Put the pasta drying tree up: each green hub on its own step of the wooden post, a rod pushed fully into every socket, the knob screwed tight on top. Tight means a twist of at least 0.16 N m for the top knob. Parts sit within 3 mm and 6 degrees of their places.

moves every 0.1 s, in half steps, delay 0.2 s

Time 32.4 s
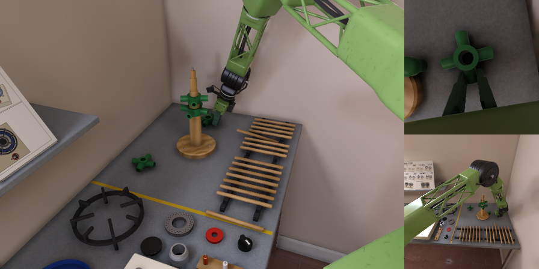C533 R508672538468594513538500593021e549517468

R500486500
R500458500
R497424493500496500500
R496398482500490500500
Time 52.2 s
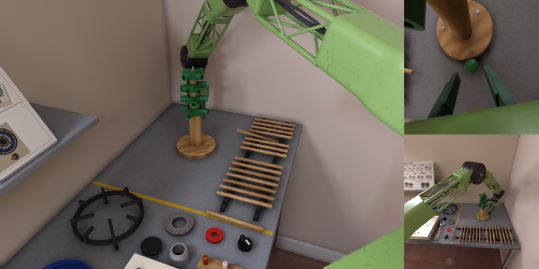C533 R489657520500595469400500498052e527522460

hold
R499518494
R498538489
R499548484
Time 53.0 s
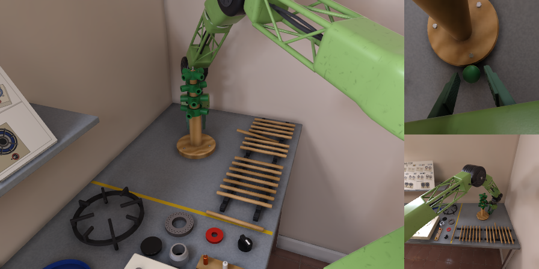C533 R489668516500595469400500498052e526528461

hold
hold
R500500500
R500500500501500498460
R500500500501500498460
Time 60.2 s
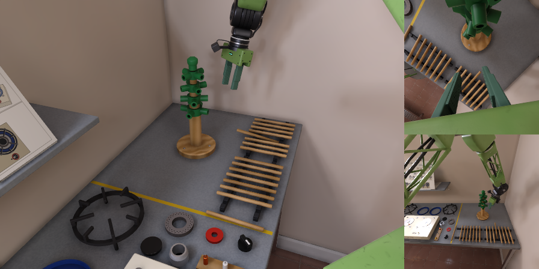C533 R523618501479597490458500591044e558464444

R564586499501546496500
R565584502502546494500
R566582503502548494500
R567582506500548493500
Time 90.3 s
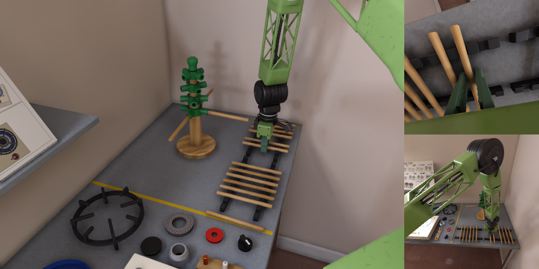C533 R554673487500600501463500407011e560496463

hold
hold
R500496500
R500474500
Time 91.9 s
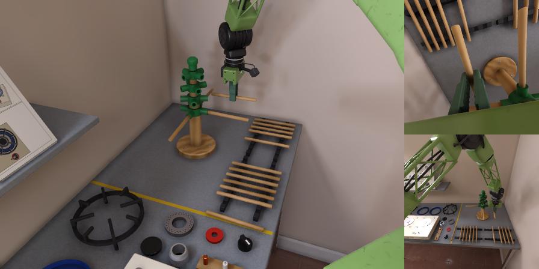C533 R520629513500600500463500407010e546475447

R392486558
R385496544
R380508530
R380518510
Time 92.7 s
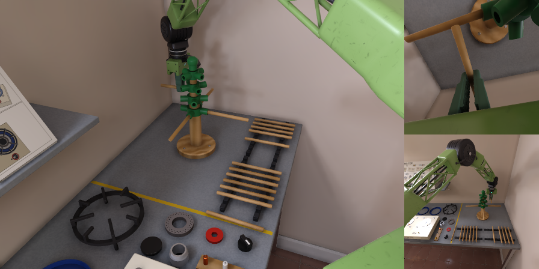C533 R469630523500600500464500407010e517496445

R438526436
R469516451
R493508468
R502502487
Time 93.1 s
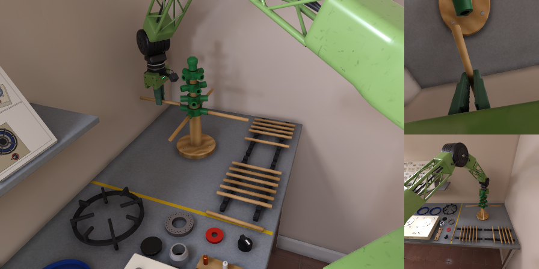C533 R456636509500600501464501407010e507497438

hold
hold
hold
hold
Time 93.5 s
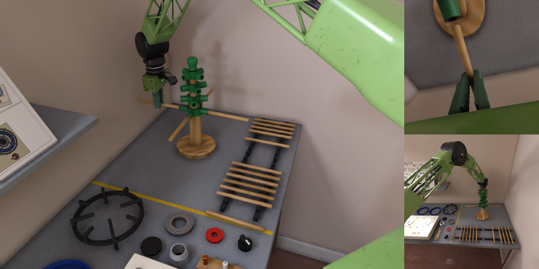C533 R456636508500600500464500407010e507496438

R503500500
R507500497500498500500
R508500496
R511500495
R511500495
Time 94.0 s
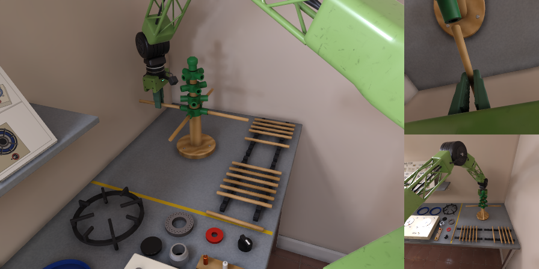C533 R457636507500600500464500407010e508495438

R511500495
R511502495
R511500498
R511498498
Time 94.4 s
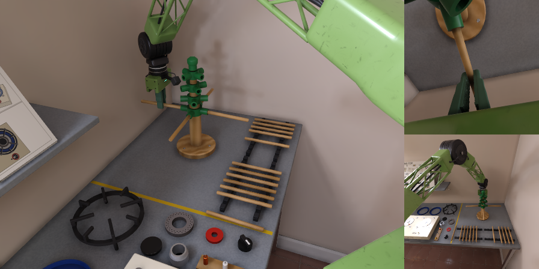C533 R459636506500600501464500407010e509494438

R512500497500502500500
R512500497
R511500498500502500500
R510500497
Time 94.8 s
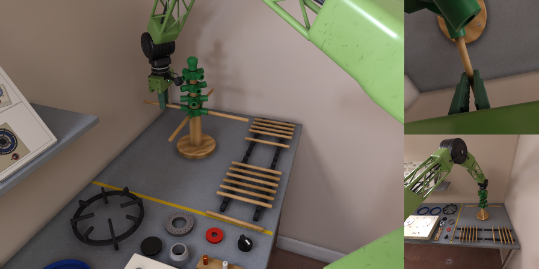C533 R462636506500600501464500407010e510492438

R510500497
R508498496
R504500498
hold
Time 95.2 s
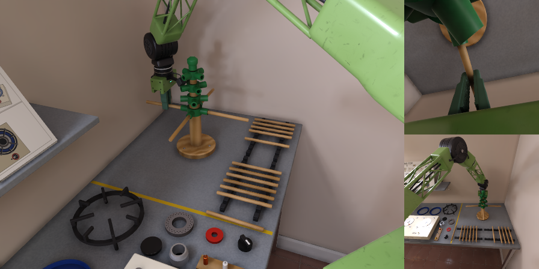C533 R464636505500600501463501407010e511491438

hold
R500500500
hold
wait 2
R501500498500500500510
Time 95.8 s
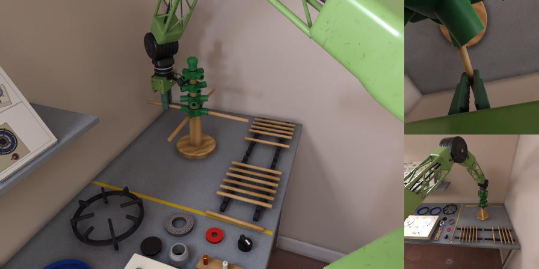C533 R464636505500600501463500407010e511491438

hold
hold
hold
R499498502
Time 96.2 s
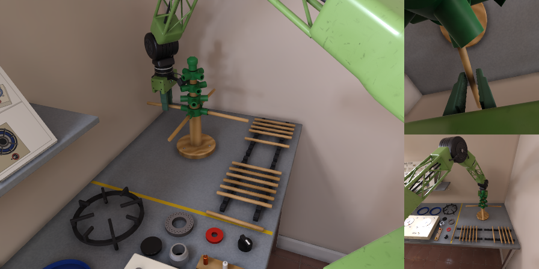C533 R464636505500600501463500407020e511491438

R500484500
R502468497
R500458483
R496456465
R497446439
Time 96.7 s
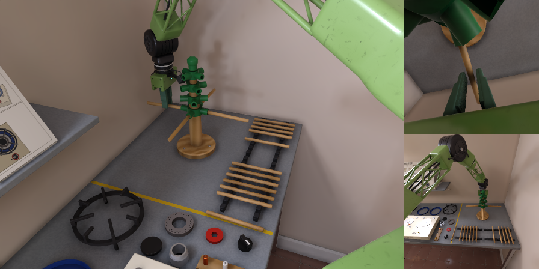C533 R464631504500600501463500407020e512486436

R505434417
R523436406
R544450404
R567474413
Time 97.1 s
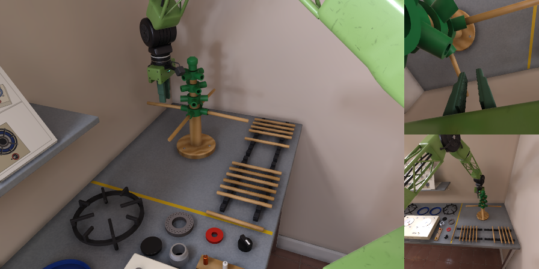C533 R464619489500600501463501407020e514469424

R587496422
R599520438
R604536451
R606550462
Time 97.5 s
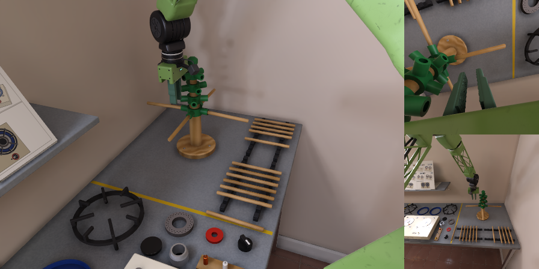C533 R481615471499600501463501407020e522456418

R604558468
R599566475
R597570481
R596574482
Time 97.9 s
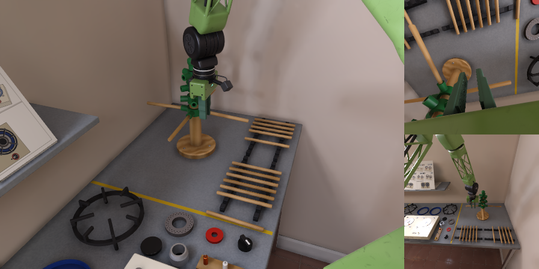C533 R504626463499600501463501407020e530458425

R593576483
R590580483
R586582486
R574574486
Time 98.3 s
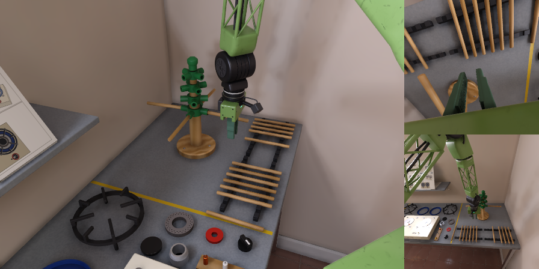C533 R525643459500600501463500407020e538469439

R557564489
R536550491
R515536496
R503520500
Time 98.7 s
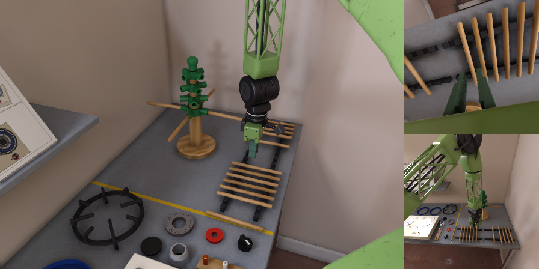C533 R540659456500600500463500407020e543481450

hold
hold
R500514500
R498530499
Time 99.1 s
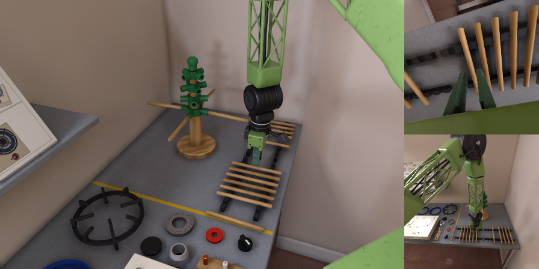C533 R541663456500600501463500407020e543484451

R498536499498500499500
R501534498
R501528498
R500522500
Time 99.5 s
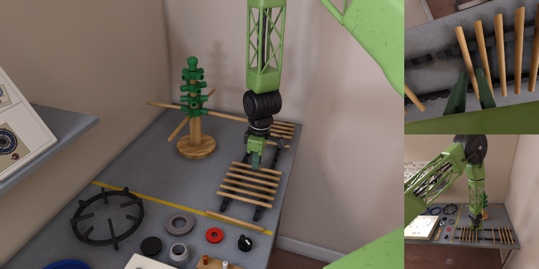C533 R541669456500600500463500407020e542491454

R499510502
hold
hold
R500500500500500500479
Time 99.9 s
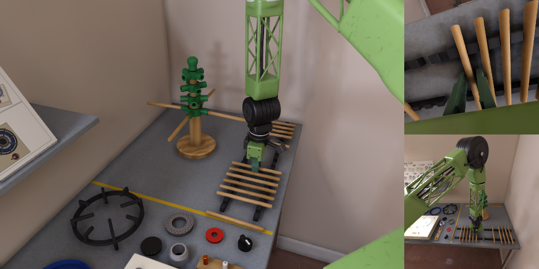C533 R541672456500600500463500407020e541494456

hold
hold
hold
hold
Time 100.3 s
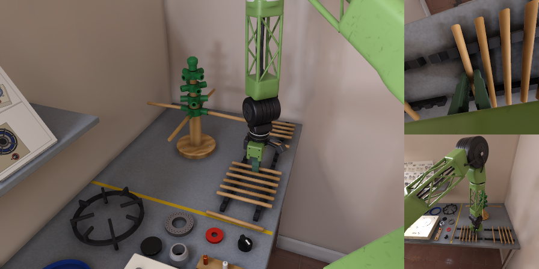C533 R541673456500600500463500407011e541494456

hold
R500496500
R500480500
R498462499
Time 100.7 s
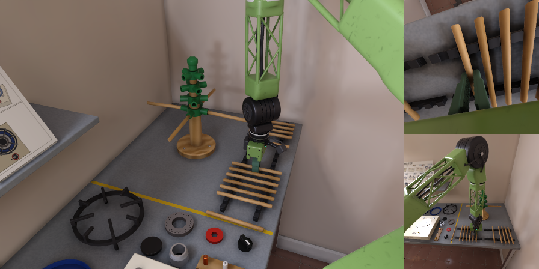C533 R541672456500600500463500407010e541493455

R487460488
R470468476
R446466462500498500500
R427456448
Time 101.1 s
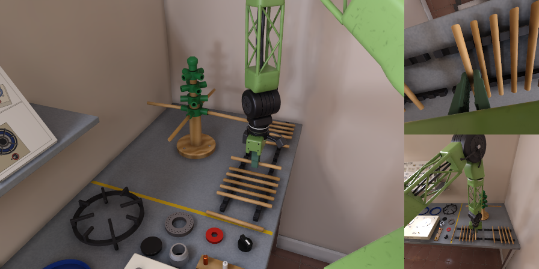C533 R538664454500600500463500407010e539486450

R413450443499498502500
R408446447499496502500
R406442455500494500500
R402440462498492499500
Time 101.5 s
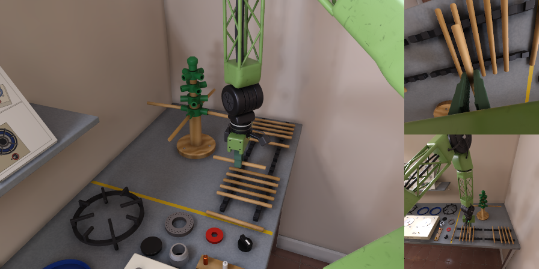C533 R519654442500600500465500406010e523475435

R399440477498490499500
R398440491500490500500
R398442508500488500500
R399444528500486500500
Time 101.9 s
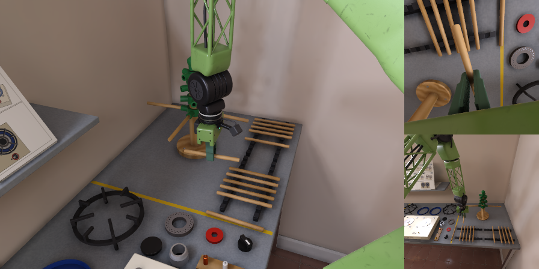C533 R497640436500600500472500404010e512463418

R404450549499486502500
R411456567500486503500
R421466584502486501500
R430474595500486500500
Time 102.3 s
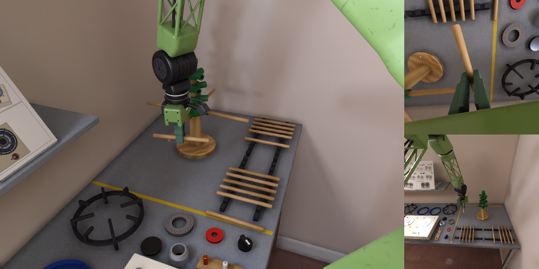C533 R476628446500600500482500402010e508460411

R438482604500488500500
R446490607502488501500
R451496610502488501500
R457500612502490501500
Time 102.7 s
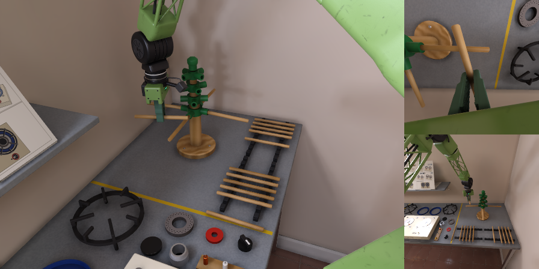C533 R461624468501600499493499400010e506468417

R467504604502492501500
R478506590502494501500
R493506559502496501500
R507506532
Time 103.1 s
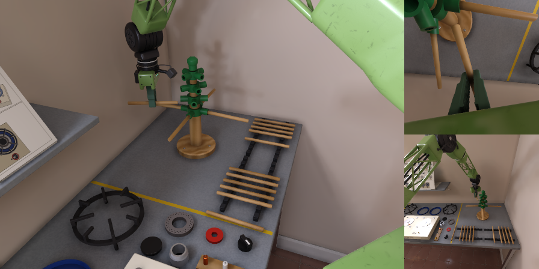C533 R453624491501600499499499400010e506480427

R509502511502498501500
hold
hold
hold
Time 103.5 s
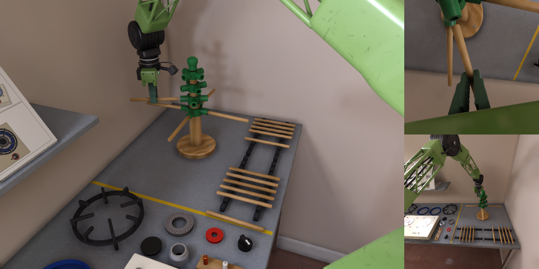C533 R454625495500600500501500400010e507482429

hold
hold
R504500501
R509500501
R512500501
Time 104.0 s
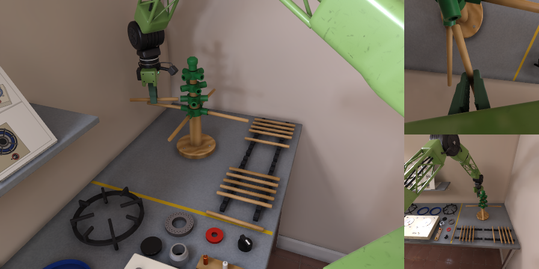C533 R455625495500600500501500400010e507482429

R512500501
R512500501
R510500500
R511500498
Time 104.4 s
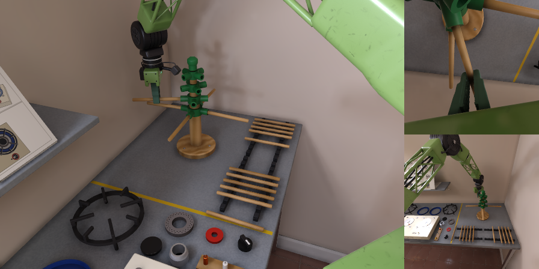C533 R457625495500600500501500400010e508481429

R511500498
R513500499
R513500499
R512500501
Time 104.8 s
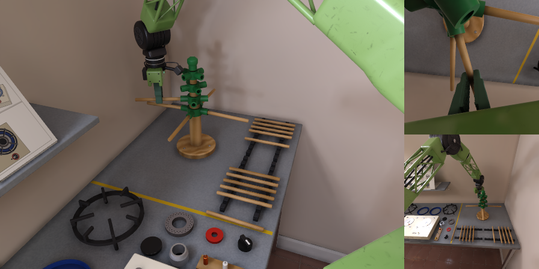C533 R460625495500600500501500400010e510480429

R510500500
R510500500
R510500500
hold
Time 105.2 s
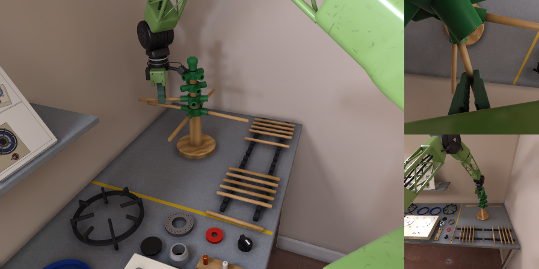C533 R462625495500600500501500400010e511479430

hold
R500500500
hold
hold
hold
R500500500
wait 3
R500500500500500500510
hold
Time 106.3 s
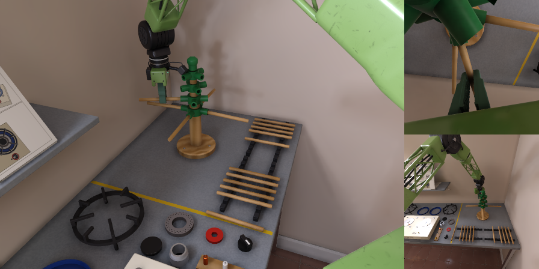C533 R462625495500600500501500400010e511479430

hold
hold
R500498500
R503486500
R505468496
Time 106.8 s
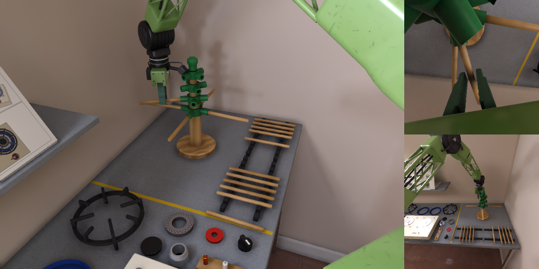C533 R462625495500600500501500400020e511479430

R512460477
R518460451500502500500
R536458430500504500500
R558454416498506499500
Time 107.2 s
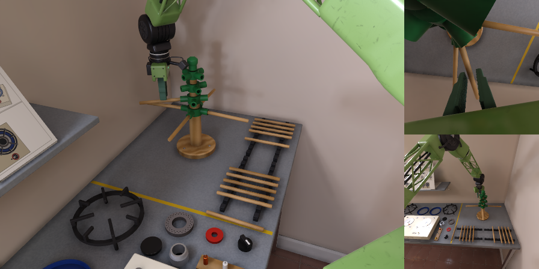C533 R464618491500600500501500400020e513470425

R581460420498508499500
R601472434500510500500
R615490459500510500500
R623504482498510499500
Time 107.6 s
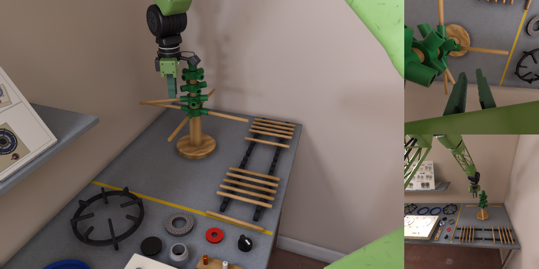C533 R479609474500600501495501400020e523453416

R624524505498510499500
R621538520498508499500
R614548532498508499500
R607556539500510500500
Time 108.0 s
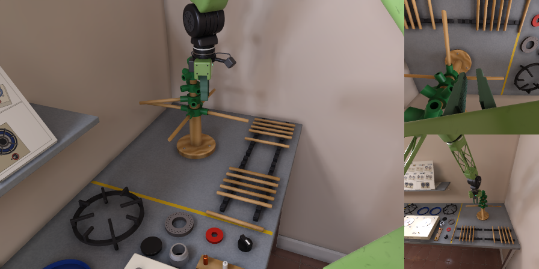C533 R506612472500600501488500401020e538450422

R602564543500510500500
R597570547500510500500
R591578548501512498500
R586582544501512498500
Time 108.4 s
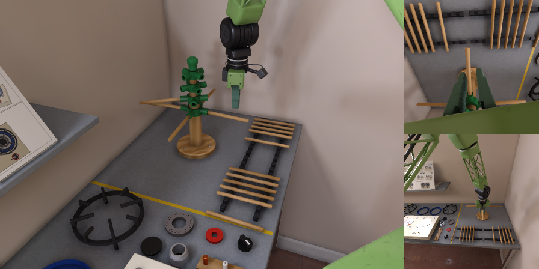C533 R529625481499600500481500402020e550459437

R579588541500514500500
R573596539500514500500
R560592530501514498500
R543582516501514498500
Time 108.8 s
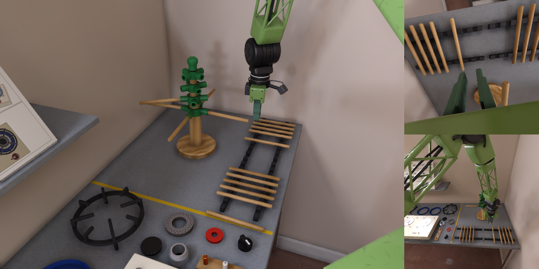C533 R548644491499600500471499404020e561476452

R524562507
R510544503502504501500
R503522500
R500506500
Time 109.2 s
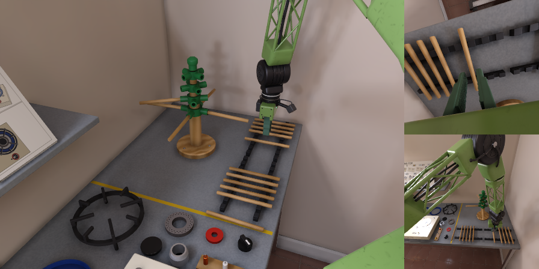C533 R556661494500600500463500407020e565488460

hold
hold
R500516500
R500530500
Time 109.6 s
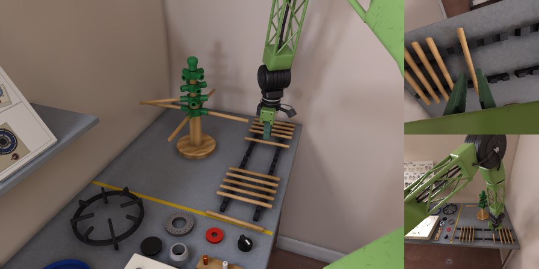C533 R556663494499600500463500407020e565489461

R500536500
R501532498
R501528498501500498500
R500522500
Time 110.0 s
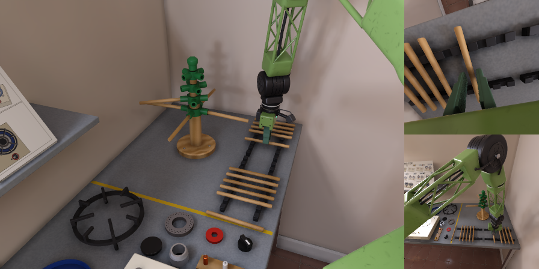C533 R556670494499600500463500407020e564495464

R499510502500500500500
hold
hold
hold
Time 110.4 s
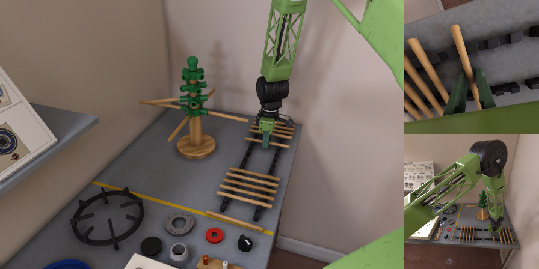C533 R556673494500600500463500407020e563498465

R500500500500500500479
hold
hold
hold
hold
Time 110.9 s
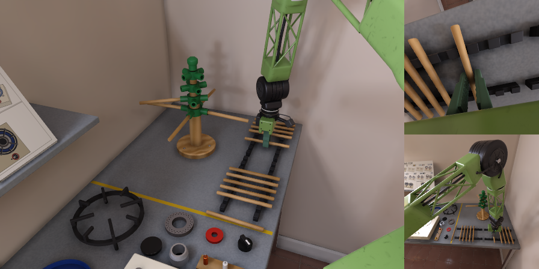C533 R556673494500600500463500407011e563498465

hold
R500488500
R500468500
R496456492500494500500
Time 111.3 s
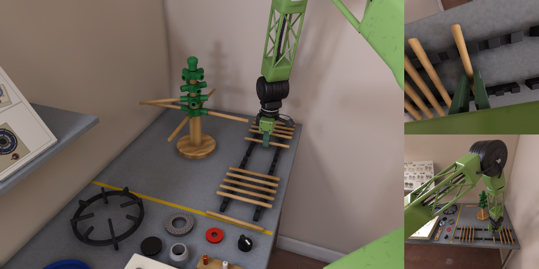C533 R556672494500600500463500407010e563497464

R488458479500484500500
R478456465498468499500
R468446448498454499500
R463436434500446500500
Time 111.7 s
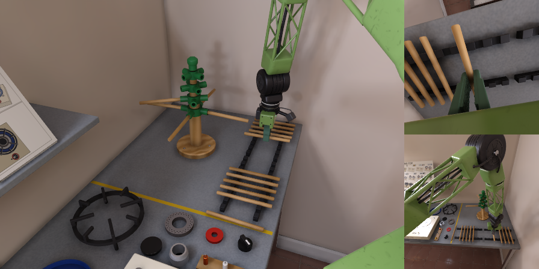C533 R554663491500600501471500404010e562487459

R464430430500444500500
R464428430497444500500
R461428431497442500500
R450432440499442502500
